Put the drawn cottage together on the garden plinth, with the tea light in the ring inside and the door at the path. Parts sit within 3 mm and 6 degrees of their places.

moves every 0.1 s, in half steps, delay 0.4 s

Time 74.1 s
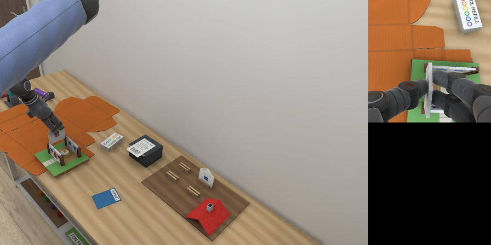C536 R379719522528592527575497434001t500488677i515511678m485510678e432567475

R496534499
R497524497t500503499i500497499m500497499
R499510499t500501500i500500501m500499500
Rt500499500i500502500m500502500
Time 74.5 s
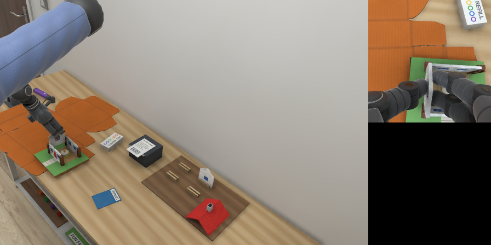C536 R378726522528592527575497434001t500488677i515511678m485510678e435576476

Rt500497500i500503500m500503500
Rt500496499i500504499m500504499
Rt500495500i500505500m500505500
Rt500496500
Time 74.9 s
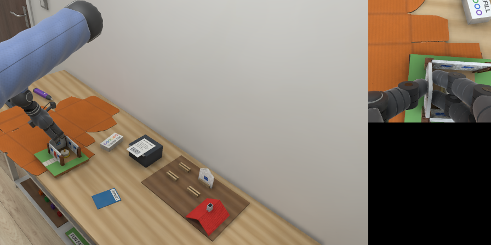C536 R378731522528592527575497434002t500487677i515512679m485511678e434580476

Rt500498500i500502500
hold
hold
hold
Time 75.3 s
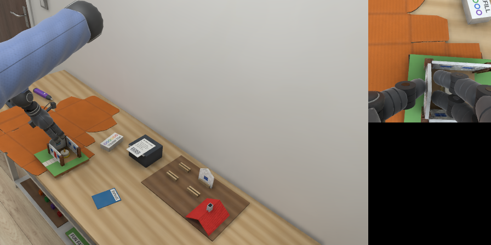C536 R378732522528592527575497434011t500482677i515516678m485515678e434580476

R499468499500502500500
R506440497500504500500t500497500i500504500m500504500
R537424492500510500500
R574430483500516500500i500503500
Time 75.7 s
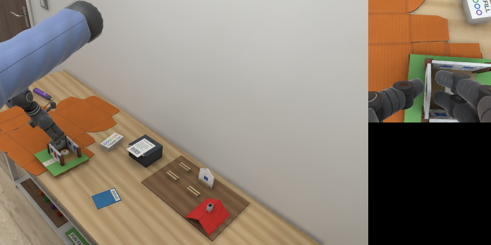C536 R378732522528592527575497434013t500481677i515517678m485517678e434580476

R603446479500522500500e576458461
R617466476500526497500e574470461
R622478475500530497500e575484459
R620484476499532499500e578492456
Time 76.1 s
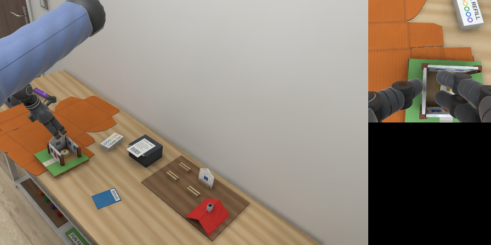C536 R384720521529592526571497430019t500479677i515520678m485520678e442570472

R620488476499534499500e576498455
R622492475500536497500e569502456
R623494473499538496500e565504458
R623494476499538496500e562508458
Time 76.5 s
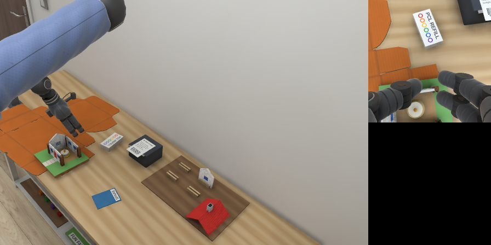C536 R409713516534592520556498417020t500478677i515520678m485521678e459565463

R623496476500540497500e561512456
R623500476500542497500e559514455
R623500476499542499500e555516456
R623500476499540499500e550518459
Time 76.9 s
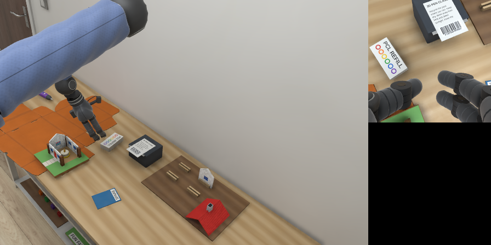C536 R436712511539592510533497406020t500478677i515520678m485521678e474565453

R624502475499540496500e545518460
R623502476499540496500e540518463
R623504476500540497500e538522465
R623504476500540497500e537526466
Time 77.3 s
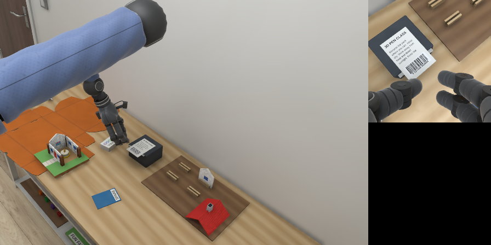C536 R460713507541591499507496400020t500478677i515520678m485521678e483566445

R623504473499538499500e533528470
R624504475499536499500e527530476
R623504476500534497500e523532480
R623506476500530497500e518534484
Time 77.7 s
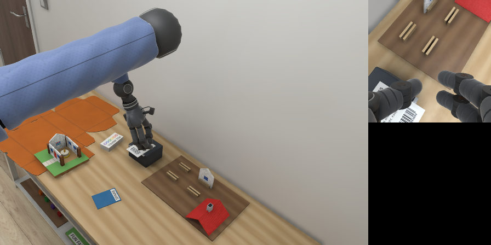C536 R487714502540591486477495403020t500478677i515520678m485521678e493569436

R624508475500528497500e516538487
R622506475500526497500e510542496
R608504478500520497500e504538501
R591504480500516497500
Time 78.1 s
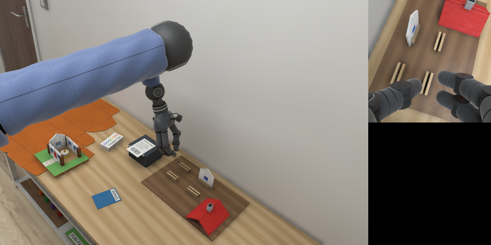C536 R517716496534590474449494414020t500478677i515520678m485521678e500575429

R561500487500510497500
R534498492
R511498494
hold
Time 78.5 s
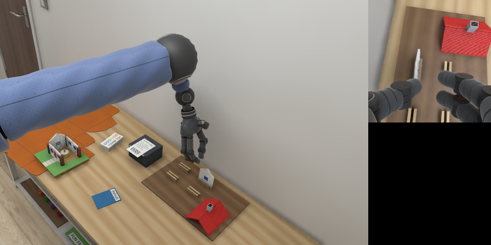C536 R539718492530590468436494424020t500478677i515520678m485521678e502580427

hold
R497496500
R497500500500502500500i500499500m500499500
R497520500t500503499i500497499m500497499
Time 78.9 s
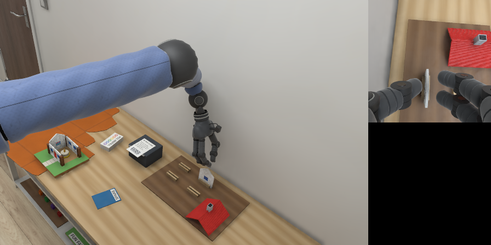C536 R549719490529590467432494427020t500478677i515520678m485521678e503583427

R497544500t500502500i500498500m500498500
R497552500t500503499i500498499m500498499
R497548500t500502500i500497500m500498500
R497540500t500504500i500495500m500496500
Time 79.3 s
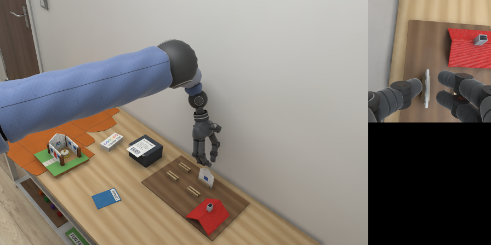C536 R549719490529590466432495427020t500478677i515520678m485520678e503583427

R497532497
R497516497t500504500i500495500m500496500
R497504497t500504500i500495500m500496500
Rt500504500i500495500m500496500
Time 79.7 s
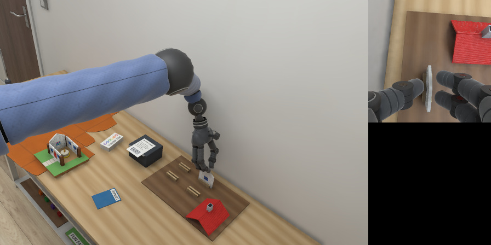C536 R549731491528590466432494427014t500481676i515517678m485518678e501593431

Rt500504500i500495500m500496500
Rt500499500i500501500m500495500
Rt500502499i500498499m500499499
R497482497t500505498i500496498m500498499
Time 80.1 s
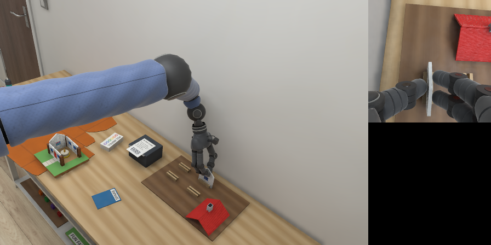C536 R549734491529590466432494427005t500485676i515512678m485514678e500595431

R497458497500498500500t500509497i500494498m500496498
R480432500500494500500t500508497m500495498e506454492
R452416503500486500500i500493498m500494498e506436489
R419414507500478500500e506428483
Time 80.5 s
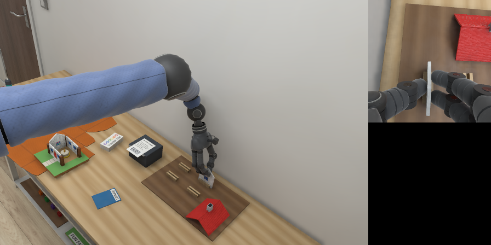C536 R549734491529590466432494427003t500486677i515511678m485511678e501594430

R395428508500474500500
R381444508500472500500i500494497
R376456511500468500500
R373466511500464500500e484466513
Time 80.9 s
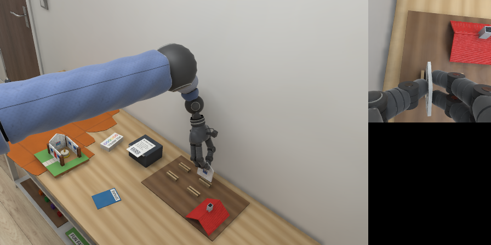C536 R543720491531590469437495422001t500488676i515510678m485511678e503579426

R370474511499462501500e480468517
R370476511500460503500e476474524
R370482511501460501500e476478524
R370484511501458501500e473478527
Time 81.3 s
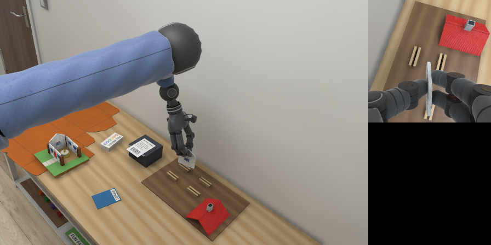C536 R522710493537590477454496412001t500488676i515510678m485511678e503571423

R370488508500458503500
R370488508500456503500
R370492511501456501500
R370494511501456501500e456490544
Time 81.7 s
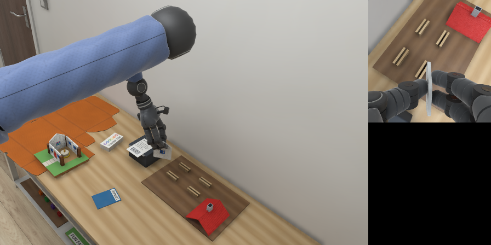C536 R492705496543590491485497401001t500488676i515510678m485511678e497561429

R371498510501458501500
R371498510501460501500
R371502510500460503500
R373504511500462503500e445504549
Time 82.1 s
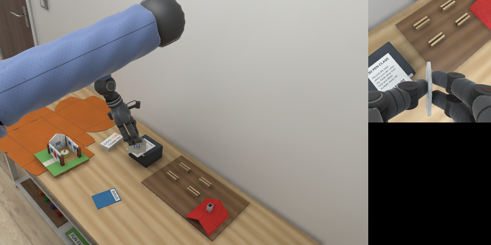C536 R468704498543590504513497401001t500488676i515510678m485511678e492559435

R373508511501464501500e438506554
R371512510501466501500e433514555
R373516511500468503500e432522554
R384522508499474501500
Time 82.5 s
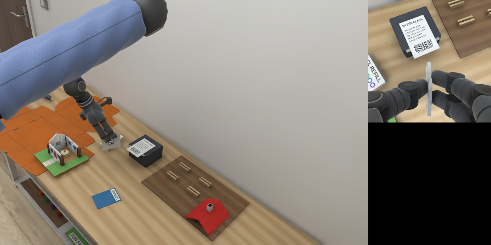C536 R437705501539590518546498411001t500488676i515510678m485511678e477558448

R401526508501478501500
R429530506501486501500
R460524503501492501500
R482516499
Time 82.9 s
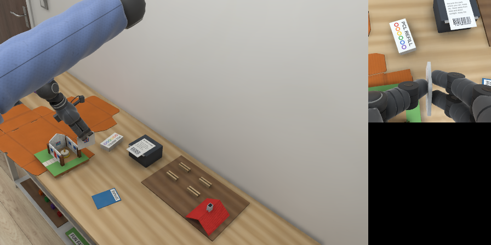C536 R411708504533591527566499425001t500488676i515510678m485511678e461560460

R494506497500498500500
hold
R497496500
hold
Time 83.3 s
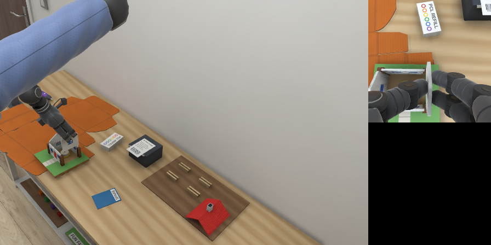C536 R398713505530591530572499431001t500488676i515510678m485511678e455565465

hold
hold
R499498499
R499500499499504499500
